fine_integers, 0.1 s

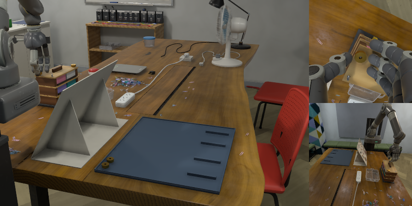R 573 222 178, 0 0 -100, 93 36 0, 30, tips 0 -28 176, 30 25 178, 0 26 178, -30 25 178. Base. Camera -765 -787 609, 89 30 -35, 32 -95 0
57256,22150,17773,17700,25916,-19,3019,0,-2791,17585,3034,2501,17761,0,2558,17816,-3034,2505,17791,0,0,0

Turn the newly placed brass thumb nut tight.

57265,22167,17757,11544,29181,-11,3012,0,-2762,17576,3034,2532,17771,0,2544,17821,-3034,2535,17800,3,6,-2
